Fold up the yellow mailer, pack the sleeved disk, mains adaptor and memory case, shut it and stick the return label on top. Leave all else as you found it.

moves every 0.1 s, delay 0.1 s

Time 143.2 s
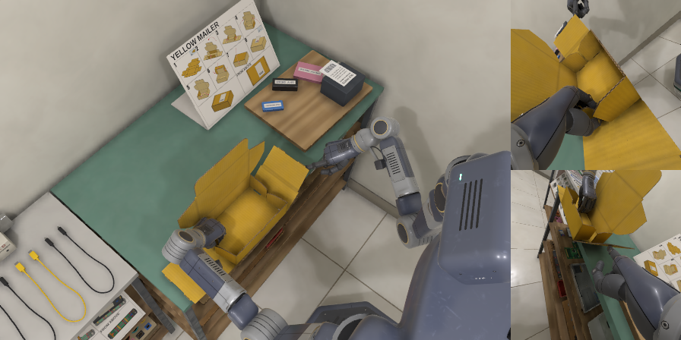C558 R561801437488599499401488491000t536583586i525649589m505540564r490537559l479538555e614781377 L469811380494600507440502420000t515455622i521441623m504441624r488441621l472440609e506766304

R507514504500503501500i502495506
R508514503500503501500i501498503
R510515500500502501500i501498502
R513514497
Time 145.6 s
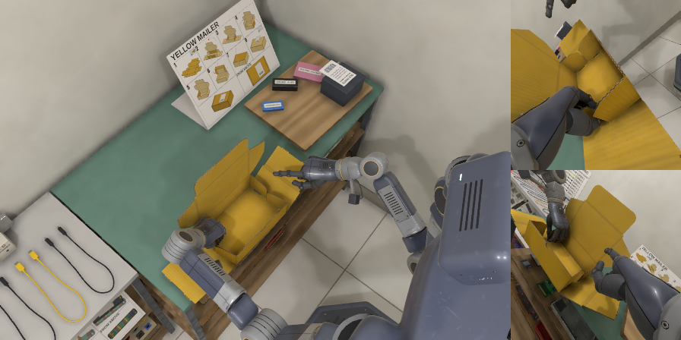C558 R533785415464593509410463521000t536583586i527644596m505540564r490537559l479538555e618782353 L469811380494600507440502420000t515455622i521441624m504441624r488441621l472440609e506766304

R457489490501505503500
R458490491501505503500
R461491493501505503500
R468493498e489499530
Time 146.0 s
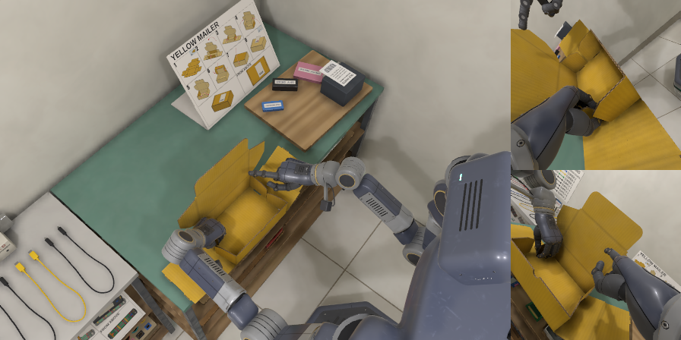C558 R515780411461591512413459527000t536583586i527644596m505540564r490537559l479538555e616783364 L469811380494600507440502420000t515455622i521441624m504441624r488441621l472440609e506766304

R475496504501502501500e489498529
R481499511e490497524
R483500513
R484500513i499500501
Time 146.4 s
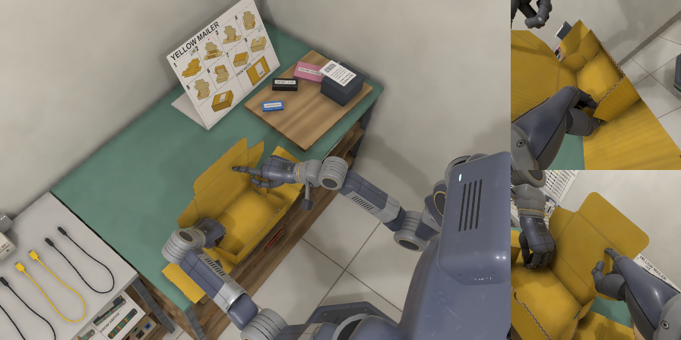C558 R504778414460591514414458529000t536583586i527644596m505540564r490537559l479538555e611782376 L469811380494600507440502420000t515455622i521441624m504441624r488441621l472440609e506767304

R485501513
R485501514
R487500512i499503496
R498498502i498503496
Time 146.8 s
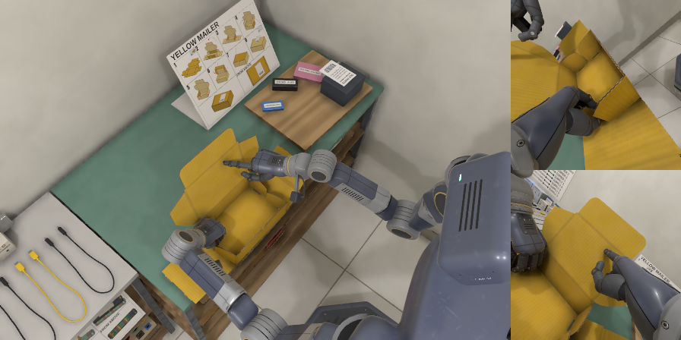C558 R498779419460591514414458529000t536583586i527643598m505540564r490537559l479538555e607780384 L469811380494600507440502420000t515454622i521441624m504441624r488441621l472440609e506767304

R510497492i497503496
R517498488499500500500i497503495
R520499490499499499500
R528501498500495498500i500503496
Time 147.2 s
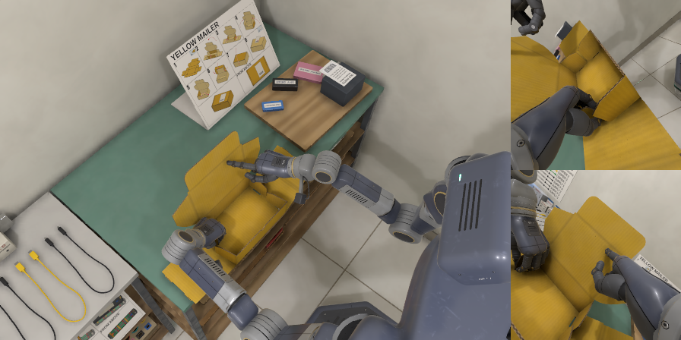C558 R502778416460591513414458529000t536583586i525645595m505540564r490537559l479538555e608780382 L469811380494600507440502420000t515455622i521441624m504441624r488441621l472440609e506767304

R536503507499491497500i503503496
R542504513499488496500i503503496
R546505517499486496500i502500500
R547505519499485496500i500499502
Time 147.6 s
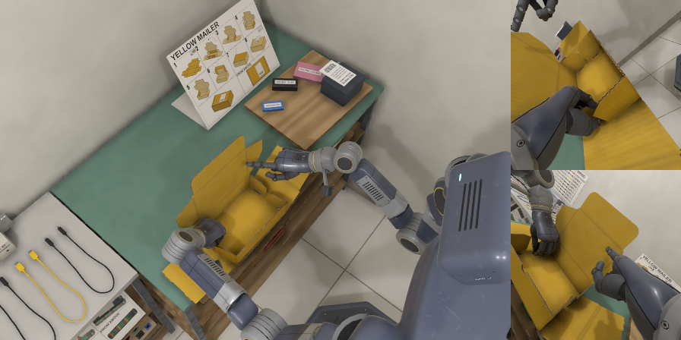C558 R518779420462592508409461517000t536583586i527648591m505540564r490537559l479538555e614782375 L469811380494600507440502420000t515455622i521441624m504441624r488441621l472440609e506767304

R544505518499485496500
R528503511499490497500i500499502
Ri500498502
R501500500i500499501
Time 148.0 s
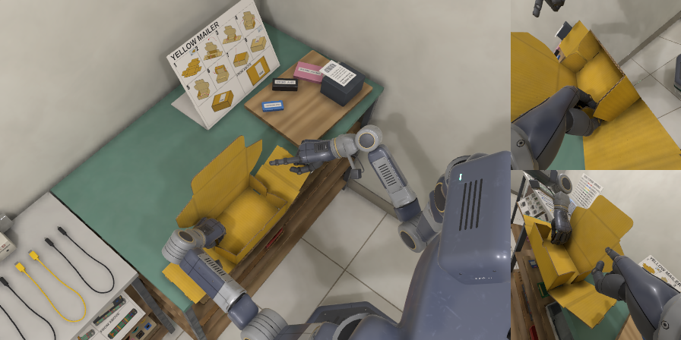C558 R534781425465594501406465502000t536583586i527646594m505540564r490537559l479538555e615782376 L469811380494600507440502420000t515455622i521441624m504441624r488441621l472440609e506767304

Ri500502498
R497500498500501500500
R484499491501505501500
R469497483501510502500i500499501
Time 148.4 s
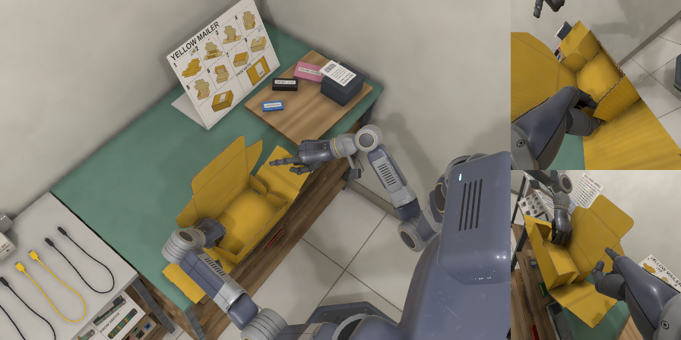C558 R532781425465594501406465503000t536583586i527646594m505540564r490537559l479538555e615782376 L469811380494600507440502420000t515455622i521441624m504441624r488441621l472440609e506767304

R462496479501513503500i500498503
R461495479501513504500i500498503
R462496480501512504500
R463496483501511504500i500501499
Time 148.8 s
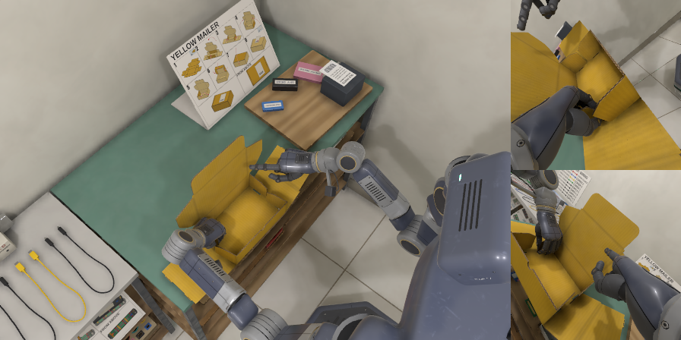C558 R516779417462592509410461519000t536583586i527644596m505540564r490537559l479538555e614782373 L469811380494600507440502420000t515455622i521441624m504441624r488441621l472440609e506767304

R468497491501508503500i500502498
R474498500500505502500
R479500508i500501498
R483501512500501501500
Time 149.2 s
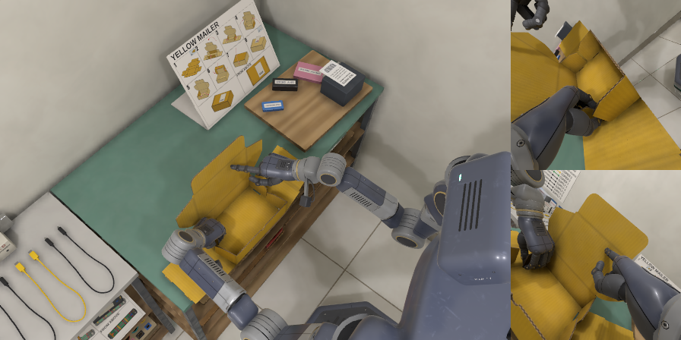C558 R503778414460591513414458529000t536583586i527645596m505540564r490537559l479538555e610781378 L469811380494600507440502420000t515455622i521441624m504441624r488441621l472440609e506767304

R484502513i500503496e492494519
R484503514
R485504514
R485505512i499503496
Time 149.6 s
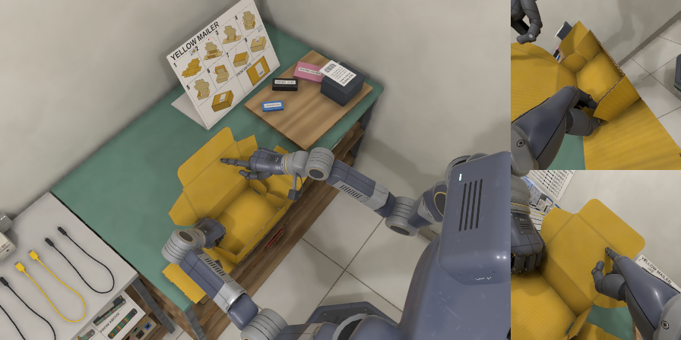C558 R496779420460591513414458529000t536583586i528647593m505540564r490537559l479538555e606779386 L469811380494600507440502420000t515454622i521441624m504441624r488441621l472440609e506767304

R486507512i499503495
R488506510i498503495
R500500501i497503496
R512494490
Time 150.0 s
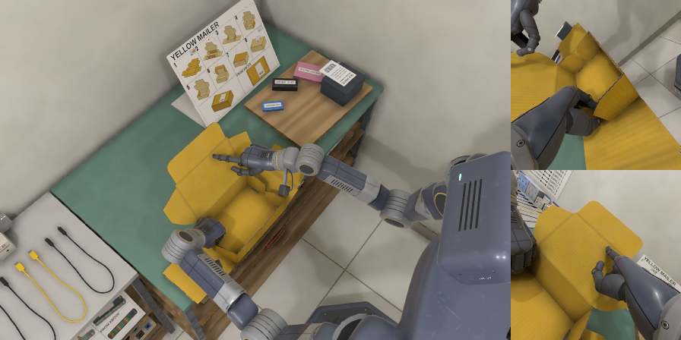C558 R491781425460591513414458528000t536583586i528648591m505540564r490537559l479538555e603777391 L469811380494600507440502420000t515454622i521440624m504441624r488441621l472440609e506767304

R518492485i497502496
R518493484i498498503
R518495485i499493510
R518497486i501492510
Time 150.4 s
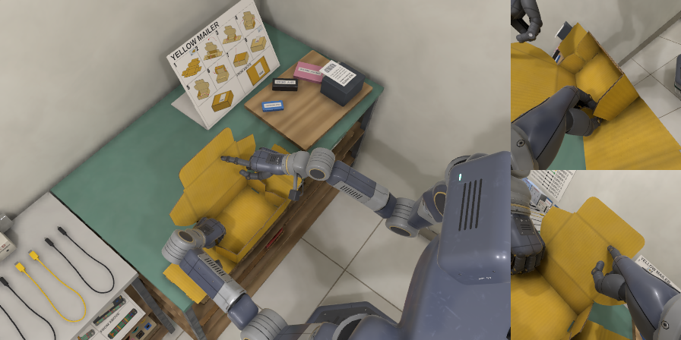C558 R498778419459590514414457529000t536583586i525649589m505540564r490537559l479538555e606779385 L469811380494600507440502420000t515454622i521441624m504441624r488441621l472440609e506767304

R520499490500498499500i502494508
R524500497500495498500i502498502
R531501508500491497500i501500499
R537502519499487496500
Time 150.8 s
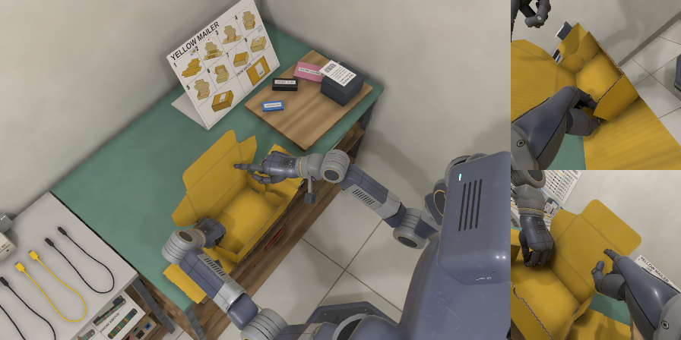C558 R508778416460591512412459524000t536583586i527642599m505540564r490537559l479538555e611781378 L469811380494600507440502420000t515454622i521441624m504441624r488441621l472440609e506767304

R541503525499484496500i500501499
R543503527500483496500
R543502528500483495500i500501500
R542502528499482495500e508491532
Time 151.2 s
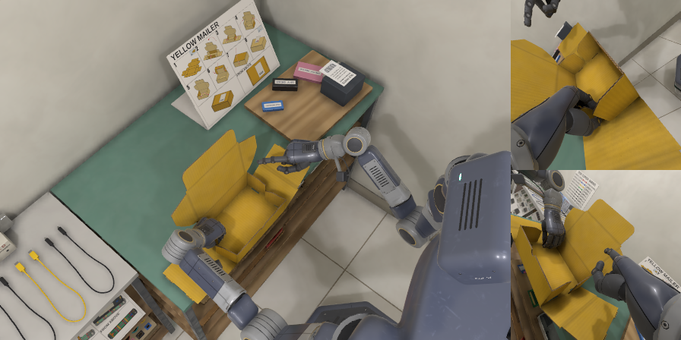C558 R526779426464593503407464503000t536583586i527643597m505540564r490537559l479538555e614781379 L469811380494600507440502420000t515454622i521441624m504441624r488441621l472440609e506767304

R538504530499481495500
R532507532500479495500i500500499
R522509535501477495500i500501499
R515510537502476496500i499500500
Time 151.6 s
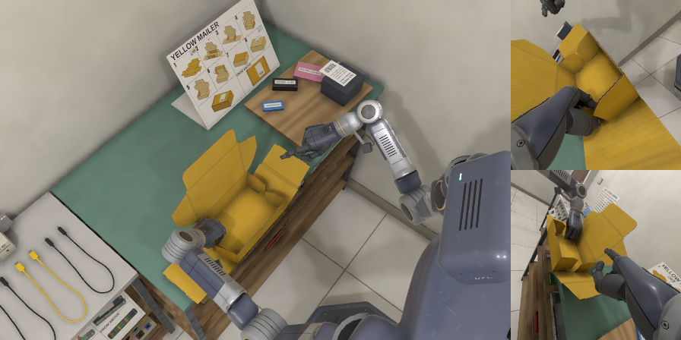C558 R542782439471595493408470475000t536583586i527644597m505540564r490537559l479538555e617776394 L469811380494600507440502420000t515454622i521441624m504441624r488441621l472440609e506767304

R511511537502475496500i500499501
R510511536502475496500i500499500
R509511534502477496500i501500500
R508510530502479496500i500500499
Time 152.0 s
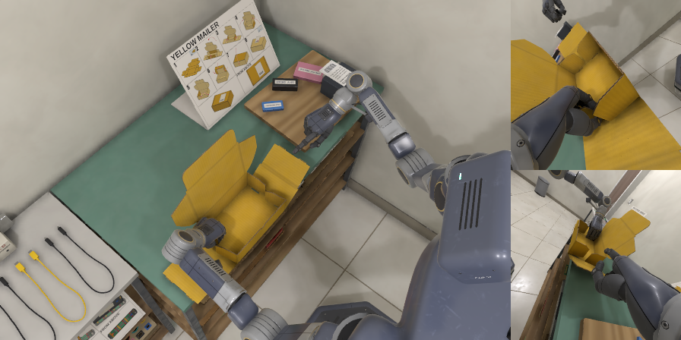C558 R547787456480597486422476442000t536583586i527643597m505540564r490537559l479538555e615762416 L469811380494600507440502420000t515454622i521441624m504441624r488441621l472440609e506767304

R506507522502484497500
R503503510
R501501502
Ri500500501
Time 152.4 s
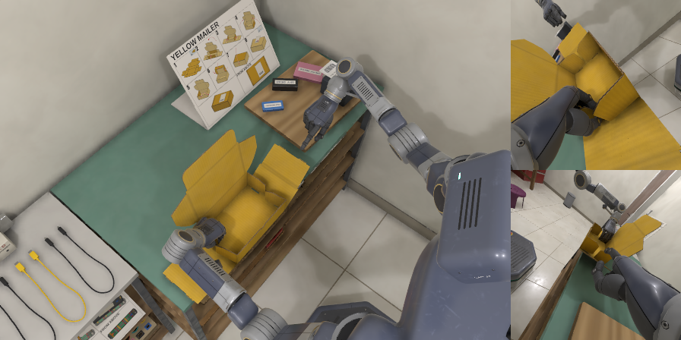C558 R550789463486598484434479428000t536583586i527643596m505540564r490537559l479538555e607747427 L469811380494600507440502420000t515454622i521441624m504441624r488441621l472440609e506767304

R500500499500500500500
hold
hold
Rt497469528i499466523m500503532r500502506l500501505
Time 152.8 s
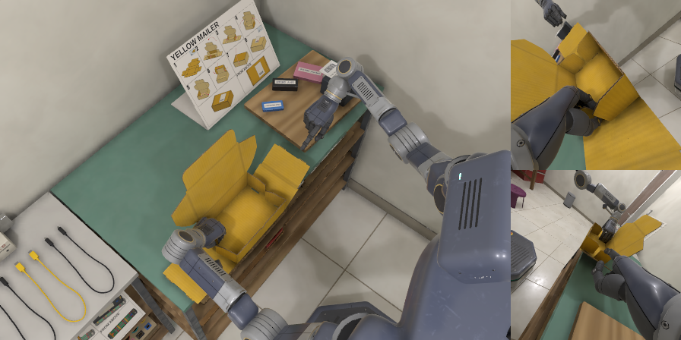C558 R550789463486598484434479428000t536583586i527643597m505540564r490537559l479538555e607747427 L469811380494600507440502420000t515454622i521441624m504441624r488441621l472440609e506767304

Rt481424538i497448528m501544560
Rt486425533i497465520m501555554
Rt486438511i498493506m501559526r500501503l500501501
Rt492468499i499506501
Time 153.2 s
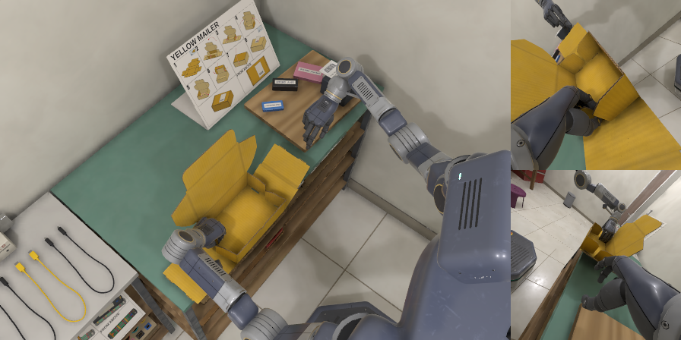C558 R550789463486598484434479428064t522513626i524600624m506583624r490539565l479539559e607747427 L469811380494600507440502420000t515454622i521441624m504441624r488441621l472440609e506767304

Rt494484497m500515500r500501501
Rt497492498m500506499
hold
hold
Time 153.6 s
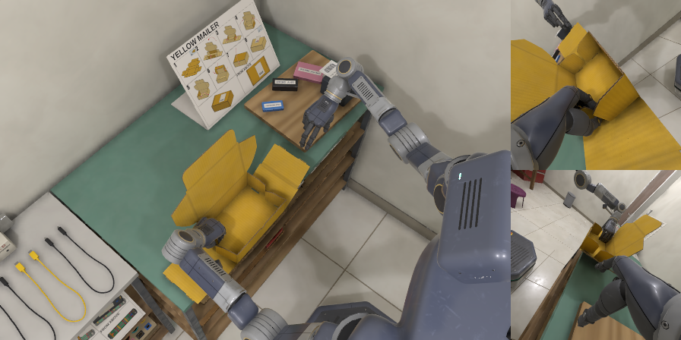C558 R550789463486598484434479428096t515489623i523604625m506606625r490540566l478539559e607747427 L469811380494600507440502420000t515454622i521441624m504441624r488441621l472440609e506767304

R491513496500499501500
R483525493498498502500
R480519487495498504500
R479505481493499507500
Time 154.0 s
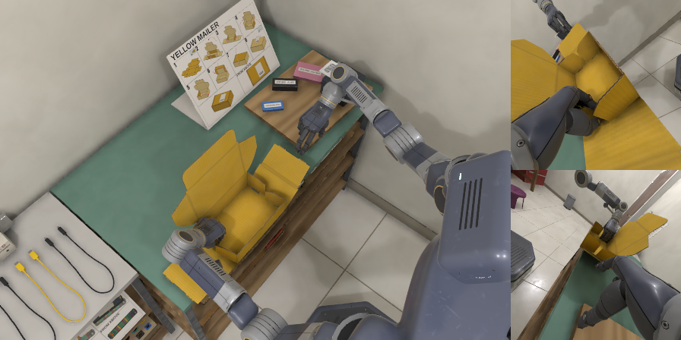C558 R545796461484597481436475427096t516488623i523604625m506606625r490540566l478539559e604747427 L469811380494600507440502420000t515454622i521441624m504441624r488441621l472440609e506767304

R479496476491500508500
R480492475490500509500
R486497482493499505500
R494502491
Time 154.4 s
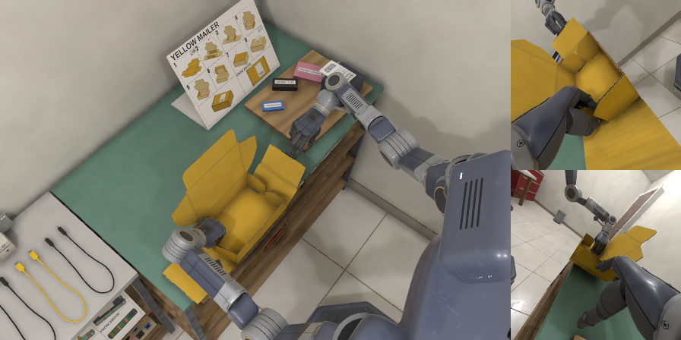C558 R537793452471590468440457432096t516488623i523604625m506606625r490540566l478539559e600750424 L469811380494600507440502420000t515455622i521441624m504441624r488441621l472440609e506767304

hold
hold
hold
hold
hold
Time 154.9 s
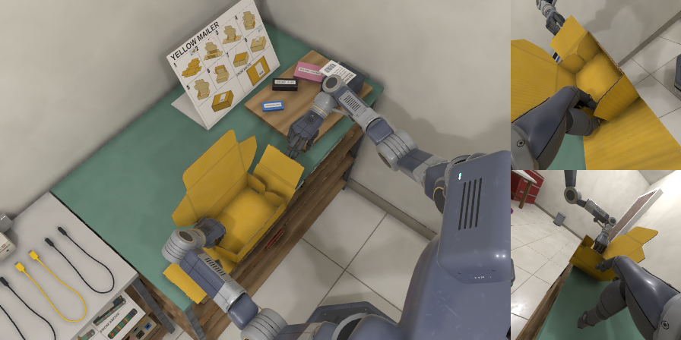C558 R536794451472591468441457432096t516488623i523604625m506606625r490540566l478539559e600751423 L469811380494600507440502420000t515454622i521441624m504441624r488441621l472440609e506767304

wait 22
R492491490499500501500t499511501i500495500m500494500
R485484482498500502500t499517501i500488500m500487500e504511492
R483484478498500502500t500516501m500488500
R482486477497501502500t500514500i501494498m500488500
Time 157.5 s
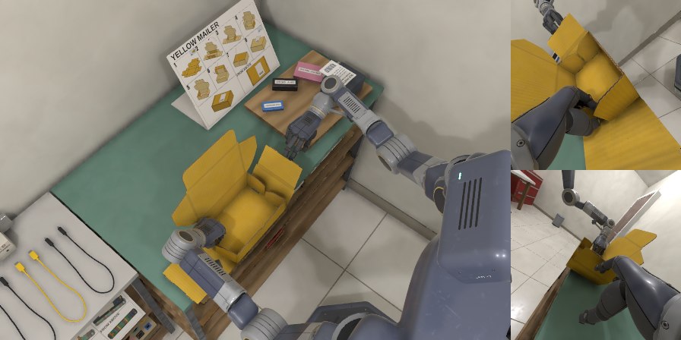C558 R533791447471590467441456432086t515498624i523597627m506599625r490540566l478539559e600754422 L469811380494600507440502420000t515455622i521441624m504441624r488441621l472440609e506767304

R480489475497500502500t500514500i501492499m500488500
R480492475498500502500t500513500i500487500m500488500
R480494474498500502500t500511500i500487500m500488500
R480496474498500502500t500509500i500488500m500488500
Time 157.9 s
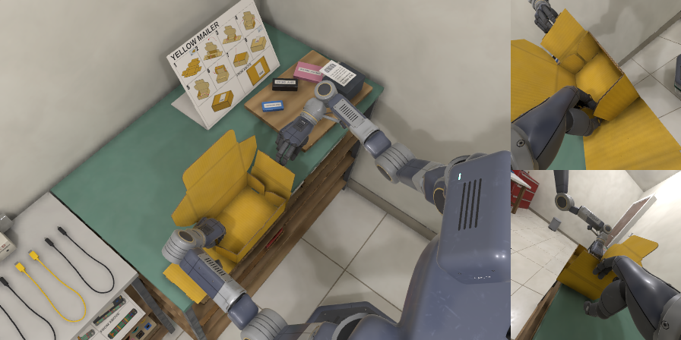C558 R524786437468588464442452434053t515515624i524584625m506583625r490540566l478539559e599759417 L469811380494600507440502420000t515455622i521441624m504441624r488441621l472440609e506767304

R481499476498500502500t500503500i500492500m500493500
R482502478497500502500t501505499i500497500m500498499r500500499
R484505480497500503500t501515497i499493499m500494498r500500497l501500498
R486510482497500503500t502525492i499488497m500489496l501500497
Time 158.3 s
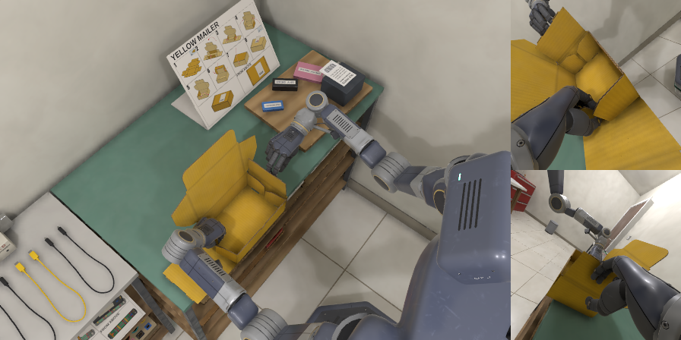C558 R516785427466585461444448436034t515523624i524572625m506571625r490540566l478539559e597763412 L469811380494600507440502420000t515455622i521441624m504441624r488441621l472440609e506767304

R487514484497500503500t502524492i499487497m500488497r500500497
R489517486t501515495i499490498m500492498r500500497l501500497
R491517489t498480507i501508504m500509505r500500502l500500502
R493517491501500499500t498478507i502513504r500500502
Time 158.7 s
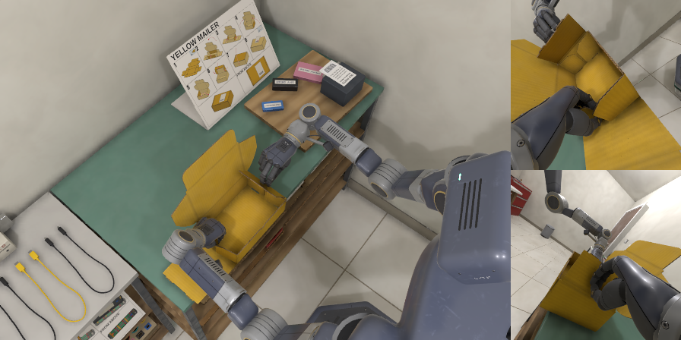C558 R511790420462582457446443438000t517548617i522558621m506559621r490540562l479539556e595765408 L469811380494600507440502420000t515455622i521441624m504441624r488441621l472440609e506767304

R495516493503500497500t499480506i502515504m500508503
R497518494506500494500t498477505i500503500r500500502l500500502
R497519495508500492500t497474506l500500501e502500501
R498521495509500491500t497469507i500497499
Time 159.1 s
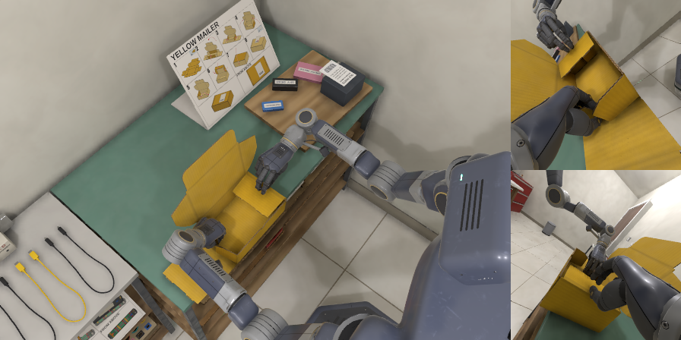C558 R509793419464585461444447436011t517544619i524572626m506569625r491540565l479539559e594765408 L469811380493600507440502420000t515455622i521441624m504441624r488441621l472440609e506767304

R498523495510500490500t496465508
R498525495510500490500t496460508i500499500
R498526495510500490500t495456508
R499527495509499490500t495454507
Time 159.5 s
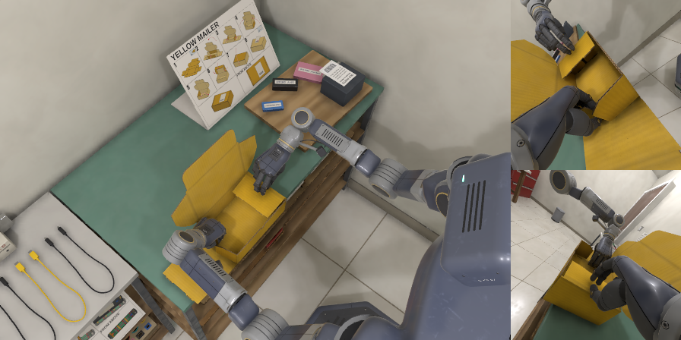C558 R508794419474593473439463430008t518546617i524569625m506568625r491540566l479539560e594764409 L469811380493600507440502420000t515454622i520441624m504441624r488441621l472440609e506766304

R499527495509499490500t494452507
R500528496508500490500t494450507
R501528497508500491500t494450507
R502528499507500492500t494450506
